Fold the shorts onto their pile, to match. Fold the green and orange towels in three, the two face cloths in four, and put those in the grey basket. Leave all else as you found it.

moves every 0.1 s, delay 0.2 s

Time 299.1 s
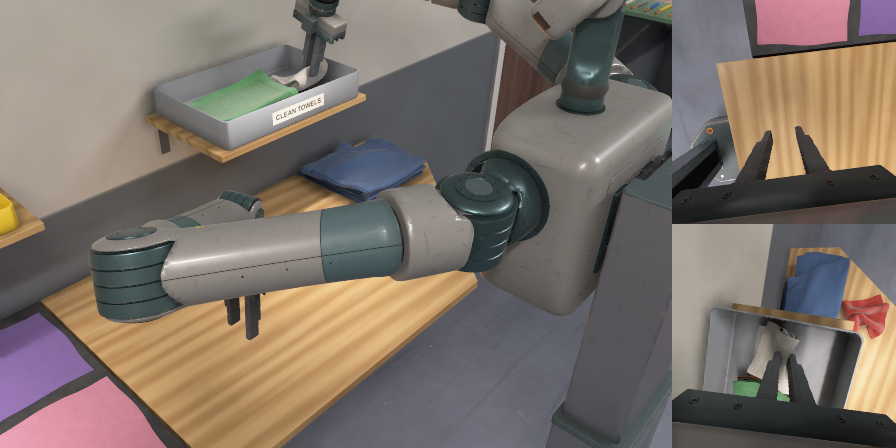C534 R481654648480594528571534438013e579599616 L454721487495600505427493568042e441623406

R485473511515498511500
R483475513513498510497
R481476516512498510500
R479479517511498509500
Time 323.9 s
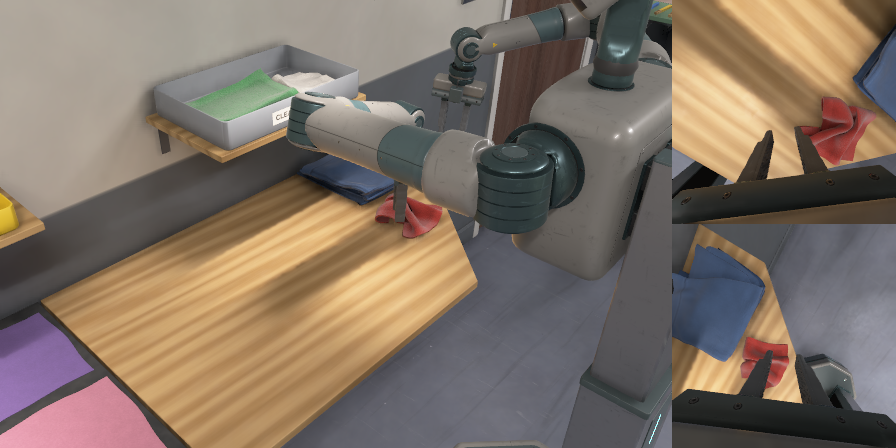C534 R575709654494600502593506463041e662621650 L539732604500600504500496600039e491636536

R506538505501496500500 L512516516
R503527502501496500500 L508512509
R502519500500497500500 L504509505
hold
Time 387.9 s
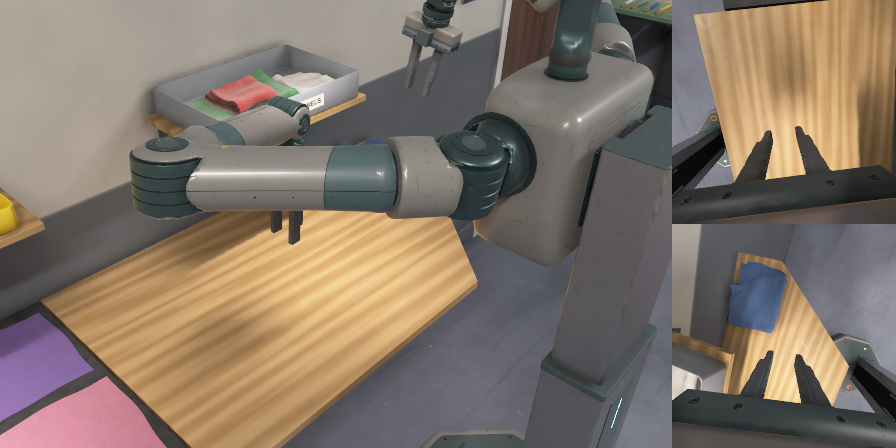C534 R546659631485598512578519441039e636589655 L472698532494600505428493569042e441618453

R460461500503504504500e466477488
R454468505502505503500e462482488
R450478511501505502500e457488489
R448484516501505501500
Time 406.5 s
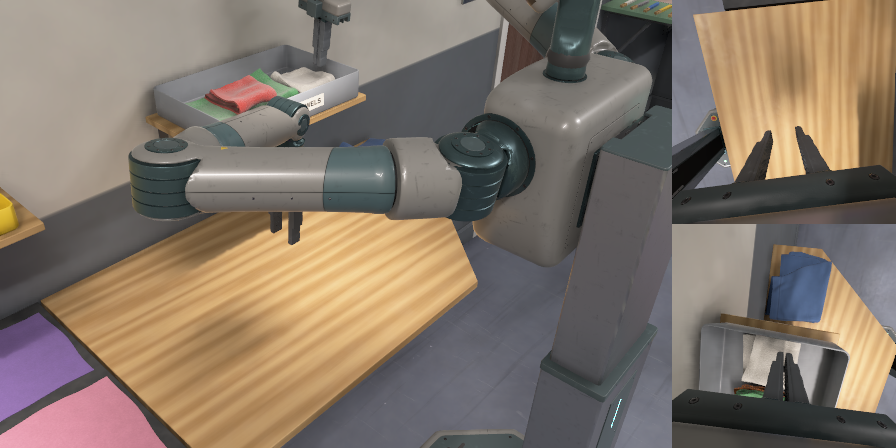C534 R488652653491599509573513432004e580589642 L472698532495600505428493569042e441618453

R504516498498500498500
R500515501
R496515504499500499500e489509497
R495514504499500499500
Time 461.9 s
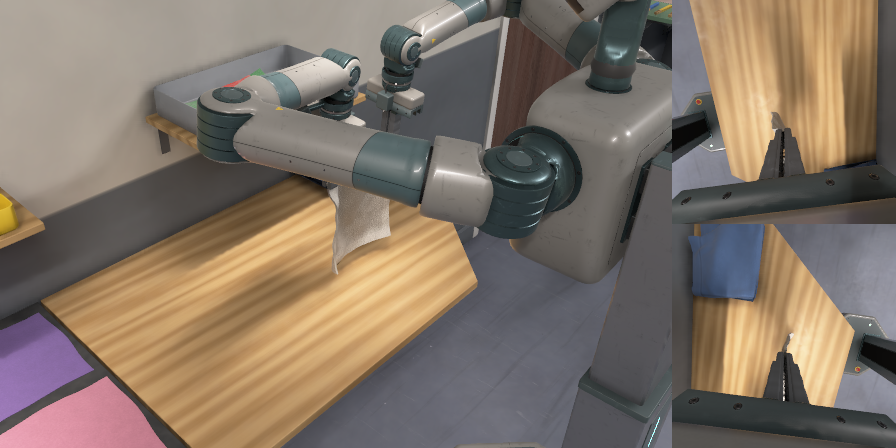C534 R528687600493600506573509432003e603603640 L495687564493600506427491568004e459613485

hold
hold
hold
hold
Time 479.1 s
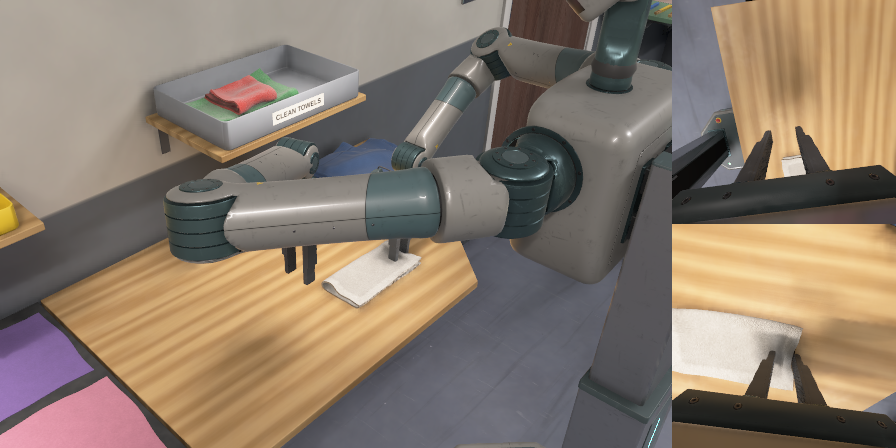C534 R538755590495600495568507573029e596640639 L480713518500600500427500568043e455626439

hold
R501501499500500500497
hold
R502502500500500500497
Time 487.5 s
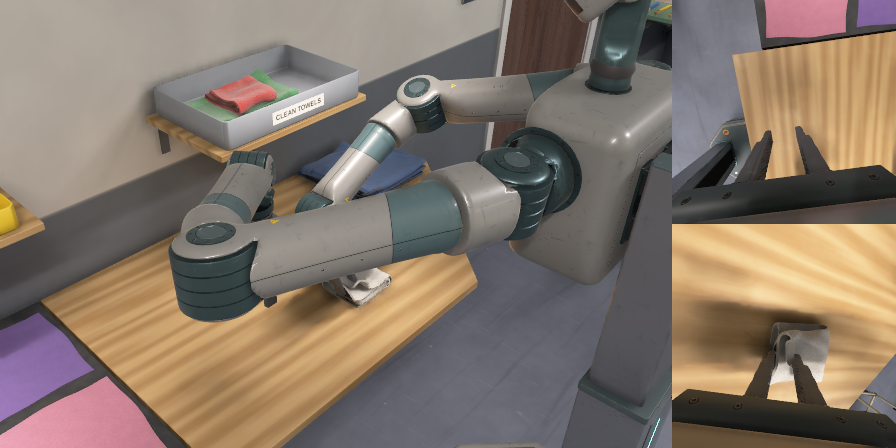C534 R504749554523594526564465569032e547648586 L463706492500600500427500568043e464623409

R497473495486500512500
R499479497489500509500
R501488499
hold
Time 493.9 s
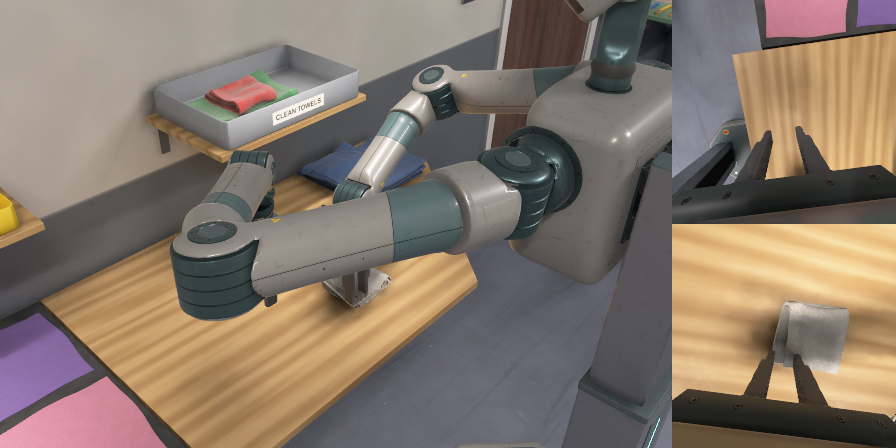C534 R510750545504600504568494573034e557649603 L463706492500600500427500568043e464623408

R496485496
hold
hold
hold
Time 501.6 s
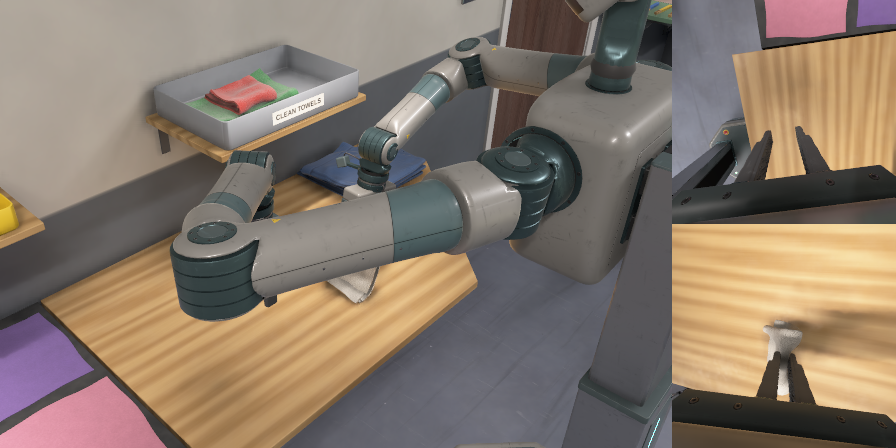C534 R511733563485598486570521568014e580641629 L463705492500600500427500568043e464623408

R501473507497507503500
R502473508497510504500
R503474509498513504500
R504474511498516504500
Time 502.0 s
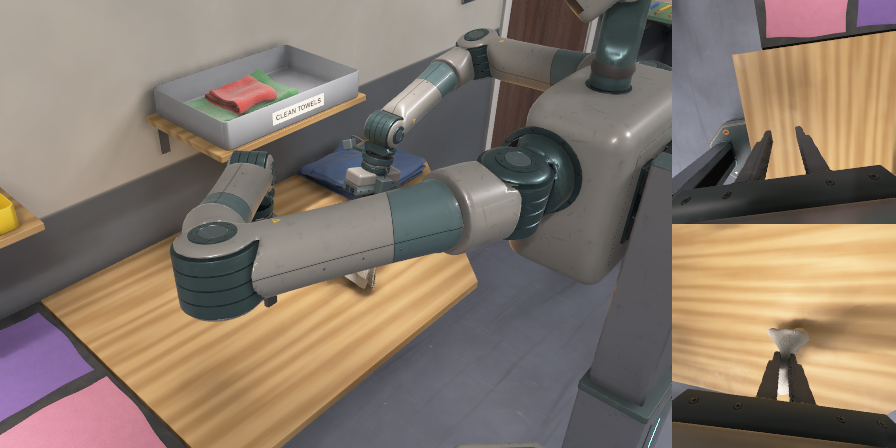C534 R511723566480597484575526561014e585637633 L463706492500600500427500568043e464624408

R505475513498516504500
R506477515498516504500
R507478516498515503500
R508479517498515503500
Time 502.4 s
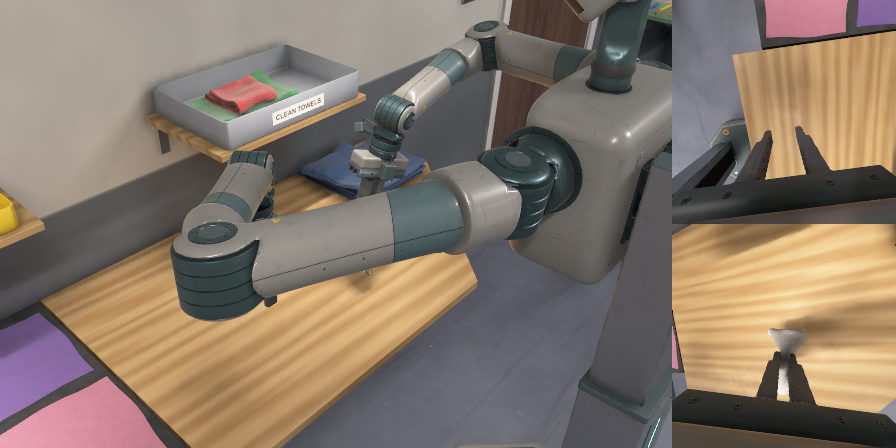C534 R512715569473595486583531547014e590633637 L463706492500600500427500568043e464624408

R508479517498515503500
R508481515498513503500
R507485513499510502500
R506489510499507502500
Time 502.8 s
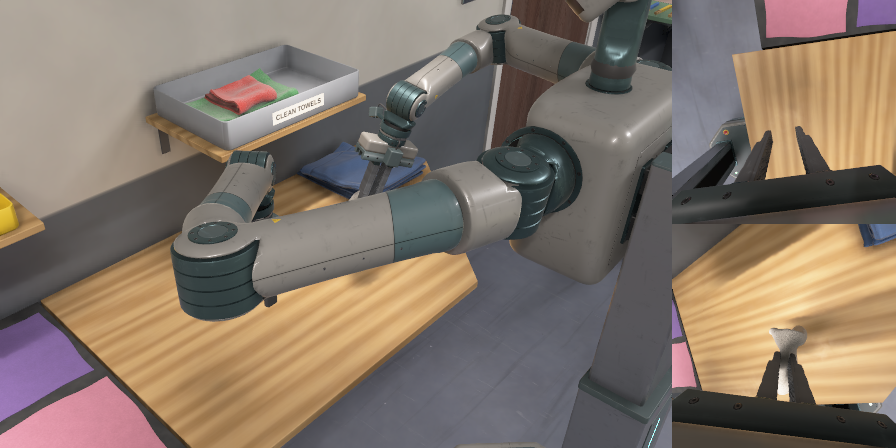C534 R514708575467594489589535531014e597631640 L463706492500600500427500568043e464624408

R504492507500505501500
R503495504500503501500
R502497502500502500500
Re500498500
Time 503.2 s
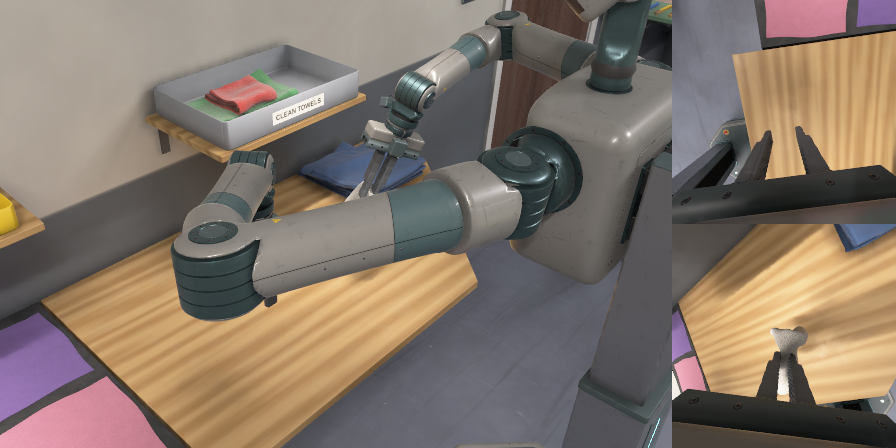C534 R516704578463593492590538521014e602630642 L463706492500600500427500568043e464624408

hold
hold
hold
hold
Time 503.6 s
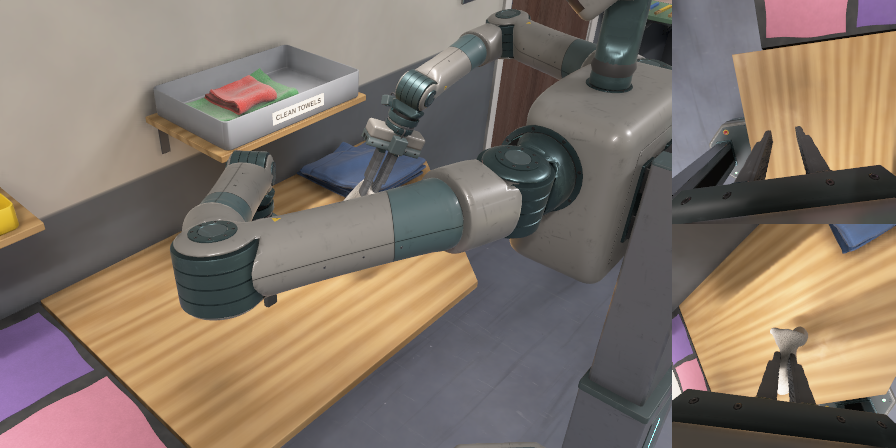C534 R516703579463593492591537519014e602629642 L463705492500600500427500568043e464623408

hold
hold
hold
hold
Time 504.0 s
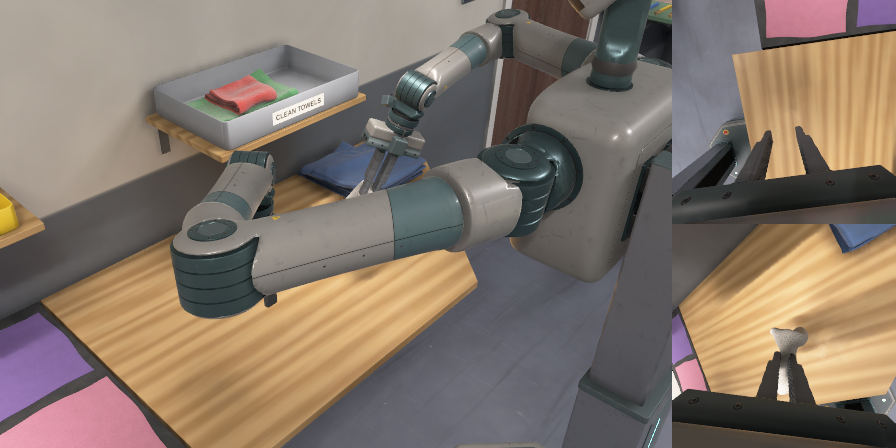C534 R516703579463593492591537519014e602629642 L463706492500600500427500568043e464623408

hold
hold
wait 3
R503491503500503501500
R504482507500507501500
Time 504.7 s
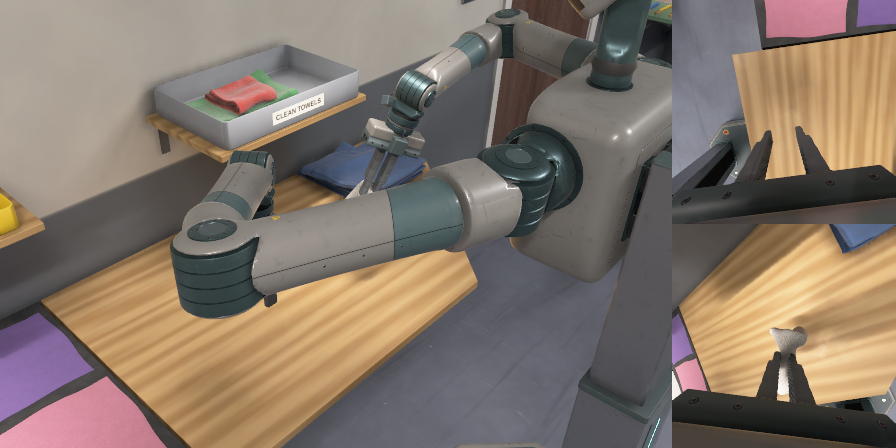C534 R516703579463593492591537520014e602629642 L463706492500600500427500568043e464623408

R506469512500513501500
R508461515500517501500
R508455517500519501500
R507453518500520502500
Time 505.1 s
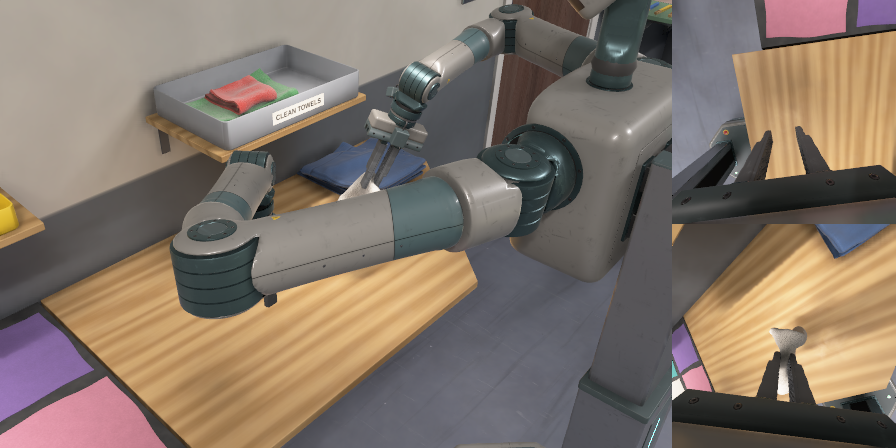C534 R517697581462592496592538511014e603626643 L463706492500600500427500568043e464623408

R506452518500520502500e506469500
R505452518500520502500e505468499
R504452518500520501497e504467498
R504452517500519501500e503469497
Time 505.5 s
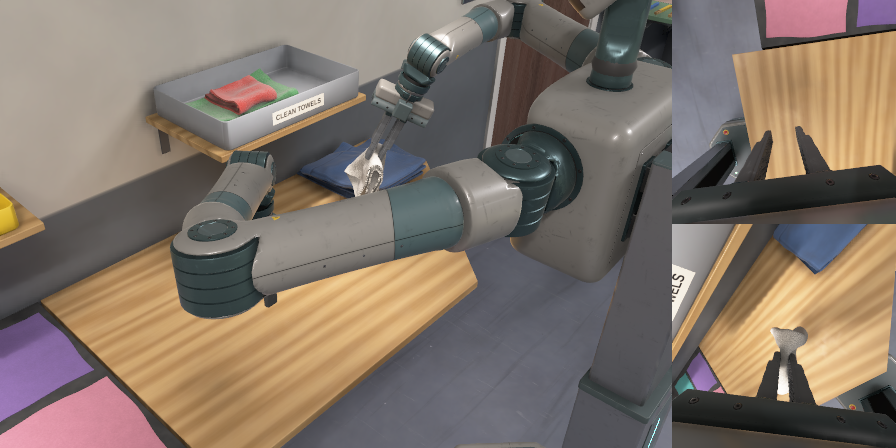C534 R519681587460592505591540490014e606617644 L463706492500600500427500568043e464623408

R503452517500517501500e504468496
R502452516500515501500
R502452516500513501500
R501451516501512501497
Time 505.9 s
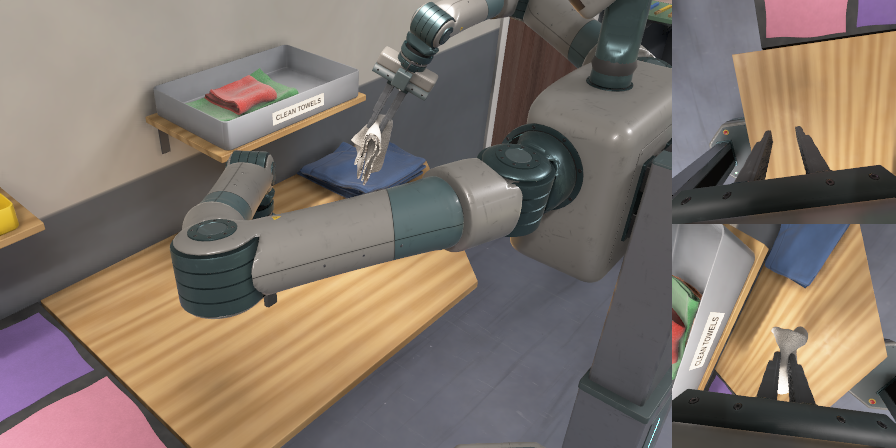C534 R520665593461591513586541470014e608606643 L463706492500600500427500568043e464623408

R500451516501511501500
R499451516501511501500
R498452517501512501500
R497453519501513501500
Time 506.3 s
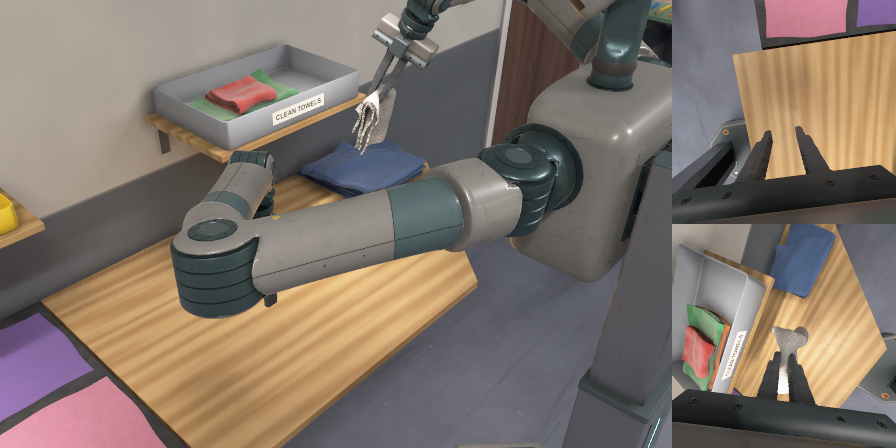C534 R520649599462591519581542459013e610596641 L463706492500600500427500568043e464623408

R494454521501513502500
R491456523501512503500e499477490
R487459526502509504500
R484462528503507504497
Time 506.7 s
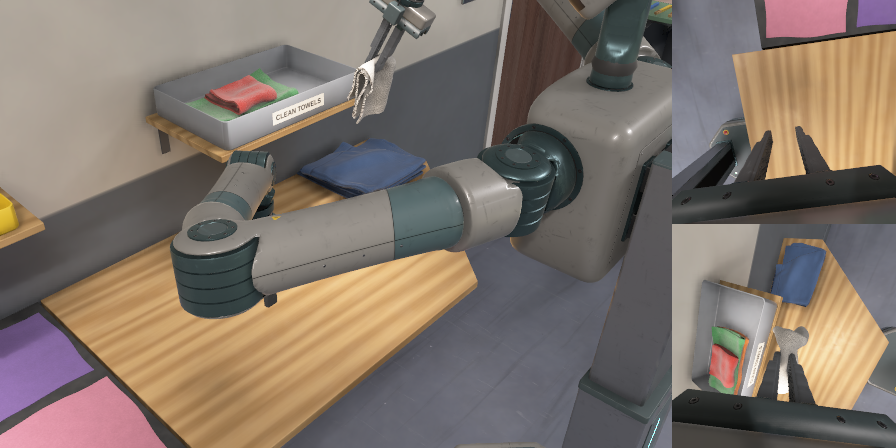C534 R518633605464590525573544448013e610587638 L463706492500600500427500568043e464623408

R480466530504505504500
R476471531504505504500
R472477533504505505500
R470484534504504505500
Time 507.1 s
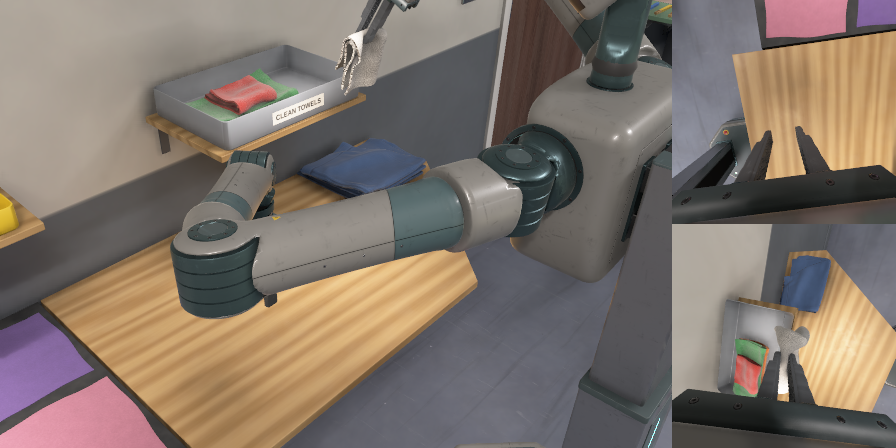C534 R512621615463588531567548443013e609581635 L463705492500600500427500568043e464623408

R468491535505503506500
R467496536506501507500
R466499535506500507500
R465500534506500507500
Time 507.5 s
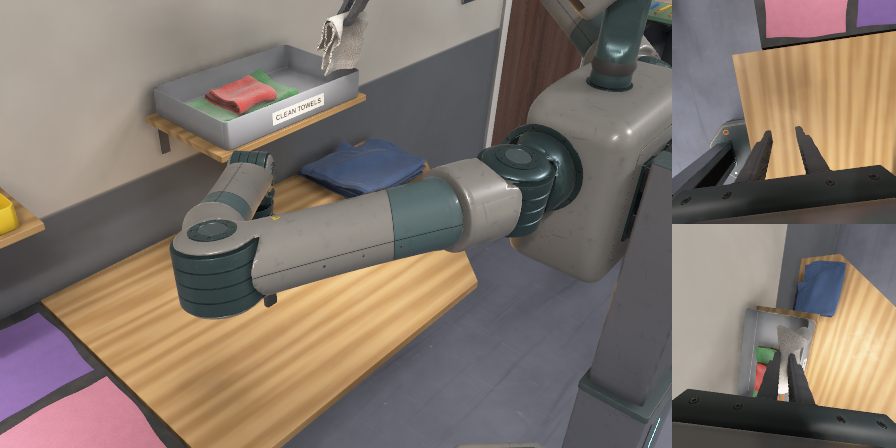C534 R502616627460584537562554443013e605580634 L463706492500600500427500568043e464623408

R465501534506500507500
R464502533506500507500
R464504533506500507500e483511496
R464505533506500507500
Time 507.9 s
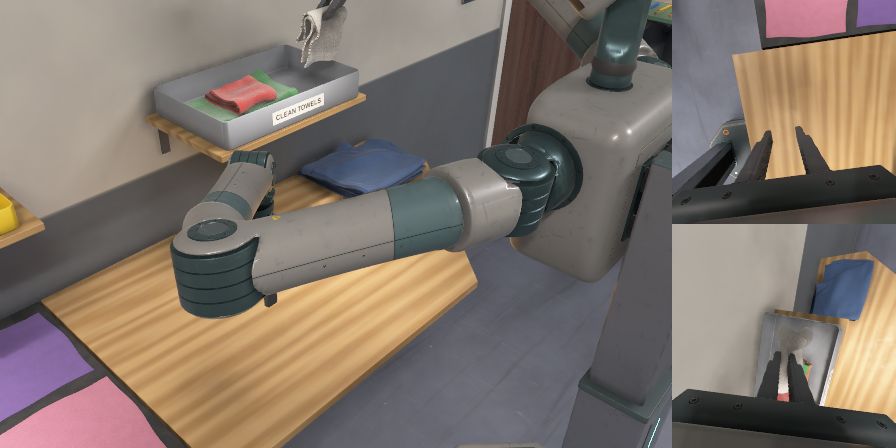C534 R490616639455579542558562446013e600584633 L463706492500600500427500568043e464623408

R465509532506500507500
R466514531506500507500
R467519530505500507500
R469522528505500506500
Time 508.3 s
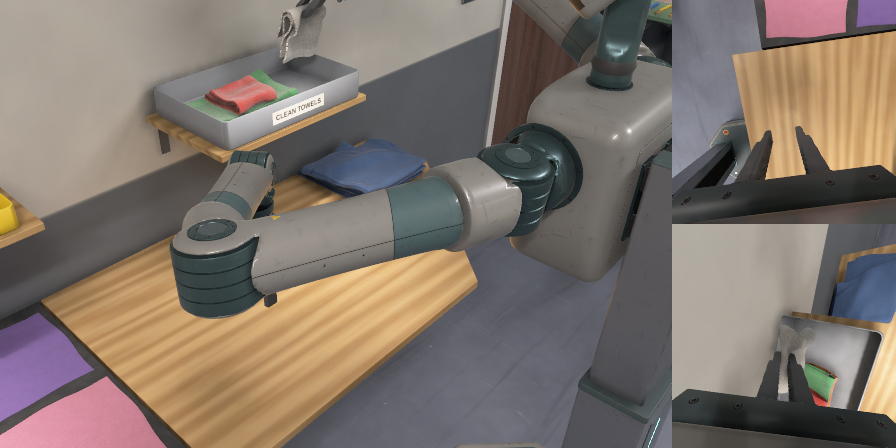C534 R477619650450572547553569451013e595587632 L463706492500600500427500568043e464623408

R474521524504500505500
R480518518504500504500
R486512512503499504500
R491509509
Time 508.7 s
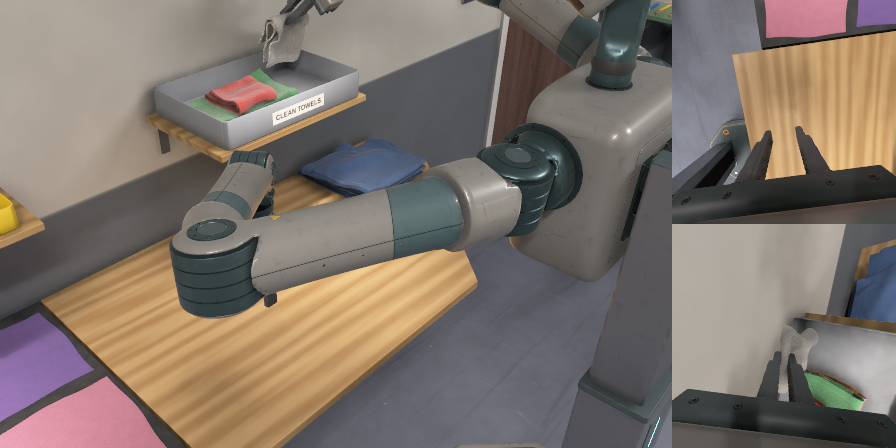C534 R467626660446567551549574454013e588594631 L463706492500600500427500568043e464623408

hold
hold
hold
hold
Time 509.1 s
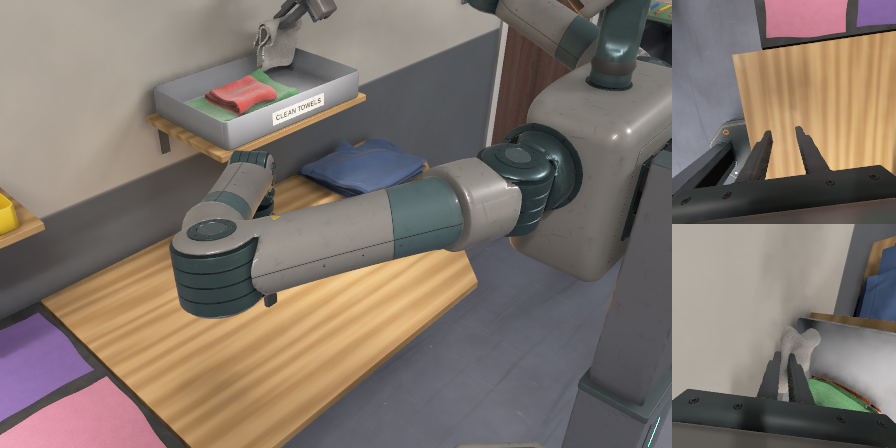C534 R463629663444564552547576456013e586598630 L463706492500600500427500568043e464623408

hold
hold
hold
hold
hold
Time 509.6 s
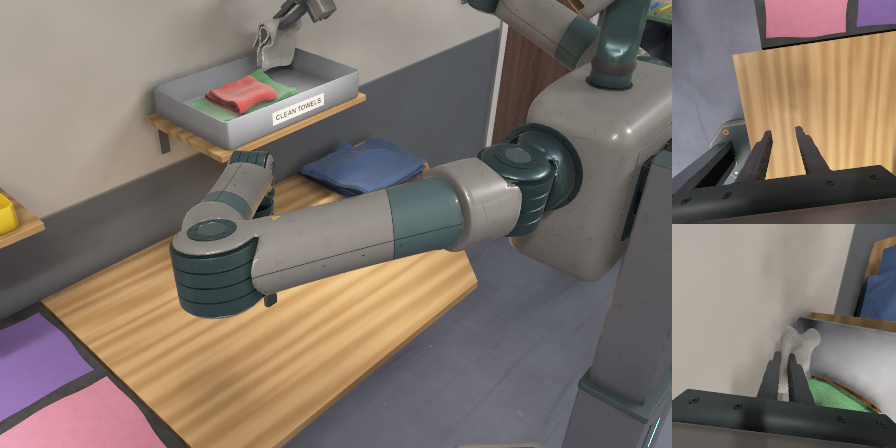C534 R463629663444564552547577456013e586598630 L463706492500600500427500568043e464623408

hold
hold
hold
hold
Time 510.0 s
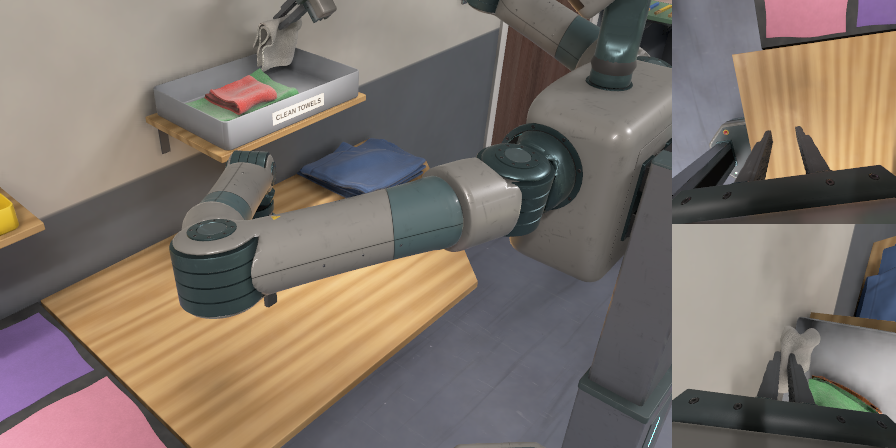C534 R463629663444564552547577456013e586598630 L463706492500600500427500568043e464623408

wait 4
R502502499
R503506499
R503512499
R504516499
R506517497
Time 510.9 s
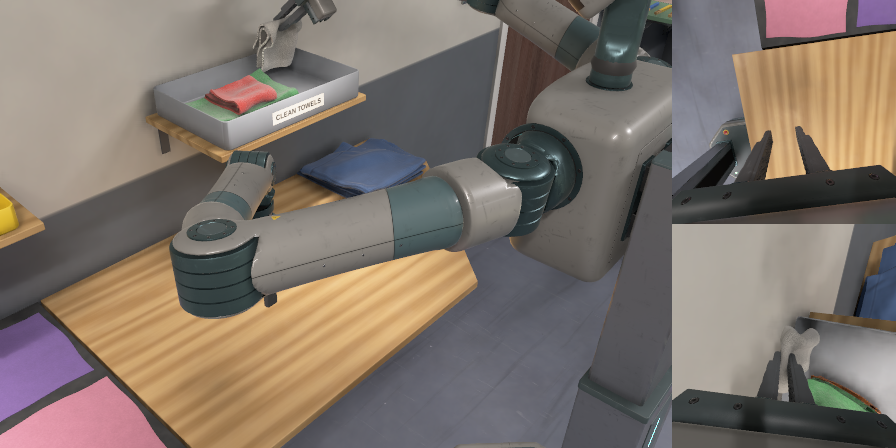C534 R463630663444564552547577456013e586598631 L463706492500600500427500568043e464623408

R508515495
R511512492
R513510489
R515509488
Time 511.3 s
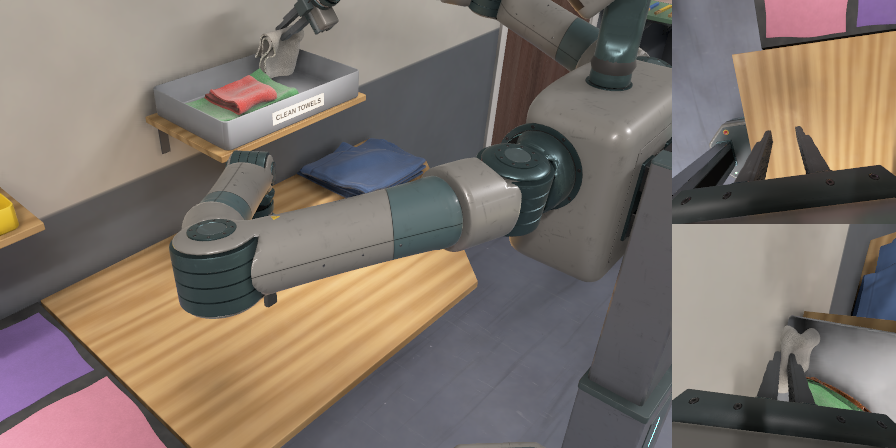C534 R465636662444564552547577456013e588601632 L463706492500600500427500568043e464623408

R516508488499500499500
R516508489
R515508488
R515508489499500498500
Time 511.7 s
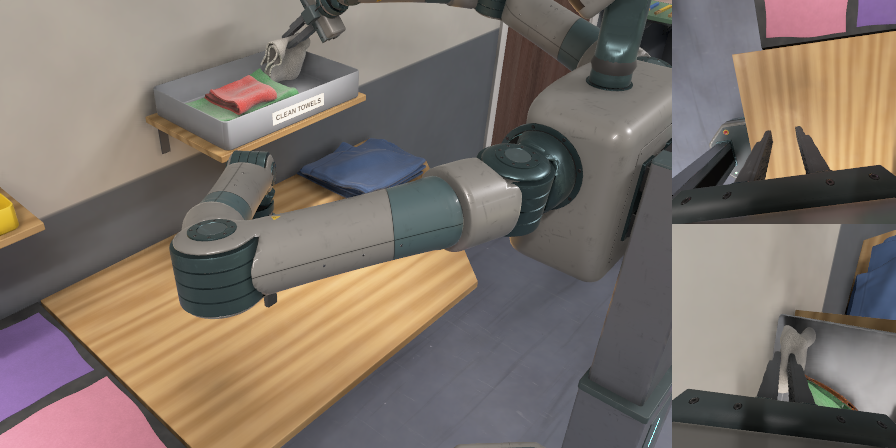C534 R469640658444565552547576456013e591602635 L463706492500600500427500568043e464623408

R515509489498500498500
R513507491498500498500
R511506492
R509504495499500499500
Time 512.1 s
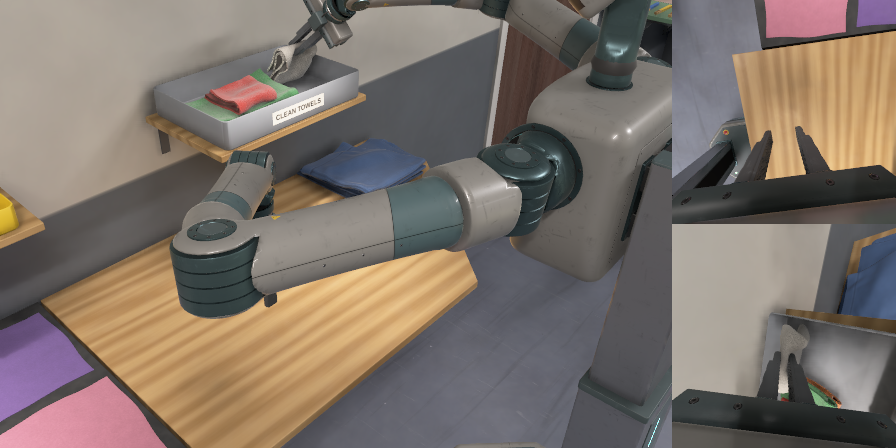C534 R473643654445566551549575455013e594603636 L463706492500600500427500568043e464623408

R507503496499500499500
hold
hold
hold
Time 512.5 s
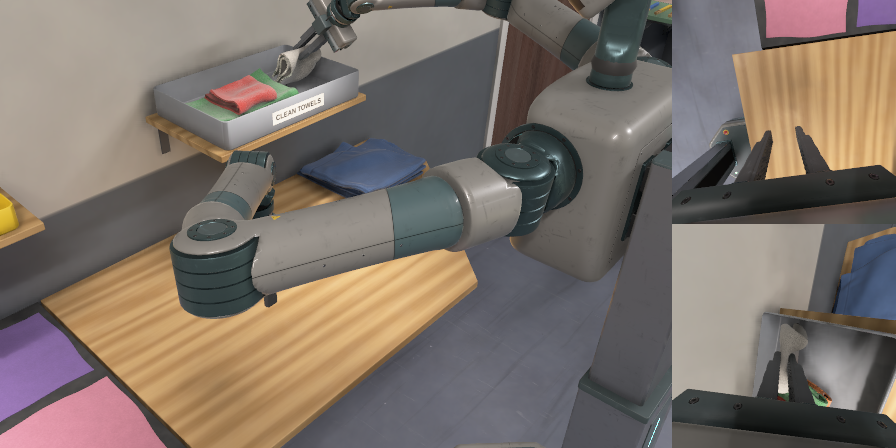C534 R476645652446568550550574454013e595603637 L463706492500600500427500568043e464623408

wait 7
R504501498499500499500
R507503496
R511506493498500497500
R513509491497500496500
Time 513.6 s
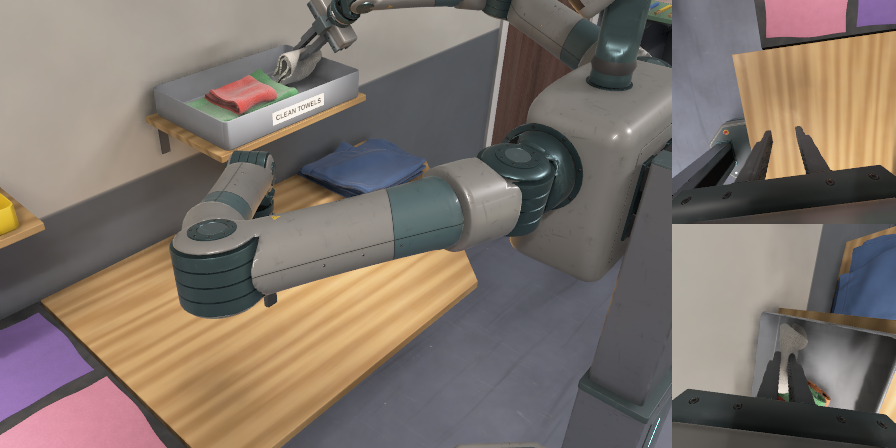C534 R476645652447569549550573453013e595603637 L463706492500600500427500568043e464623408

R514512489496500495500
R514513489495500494500
R514514489493500493500
R514515490492500491500
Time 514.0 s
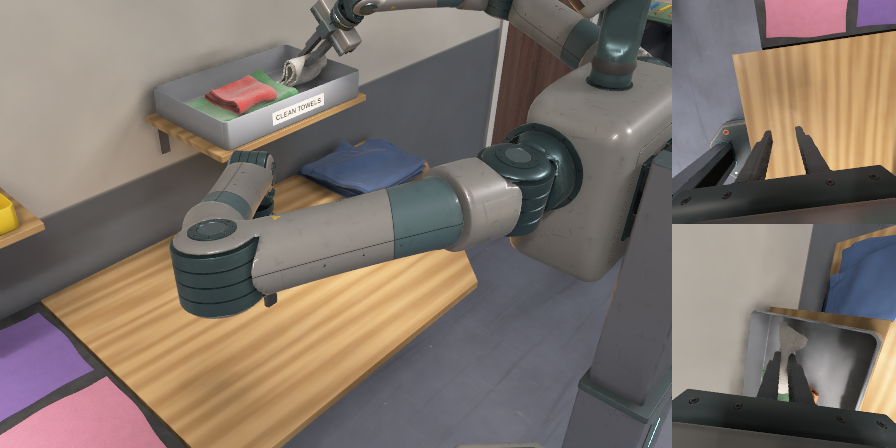C534 R479648648450573547553569451013e596603638 L463706492500600500427500568043e464623408

R513516490491500490500
R512516491491500490500
R510515492491500490500
R509515493491500490500
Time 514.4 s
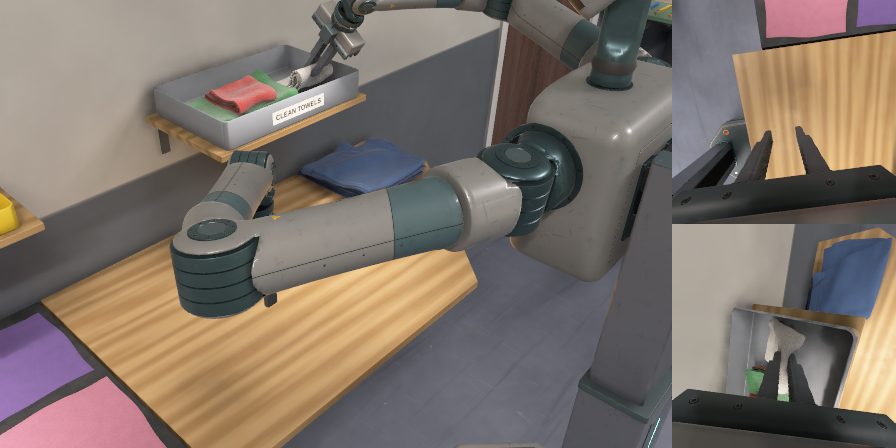C534 R483654645457581540560558445013e596604638 L463706492500600500427500568043e464623408

R509514494491500489500
R508513495491500489500
R506511496492500491500
R505508497494500493500
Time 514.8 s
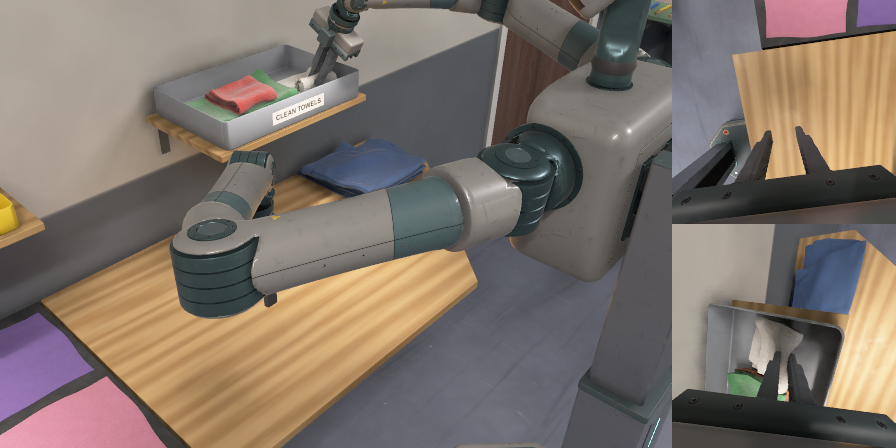C534 R486659643467590530566544439013e593605636 L463706492500600500427500568043e464623408

R504505498495500495500
R504503499
R503502500498500498500
hold
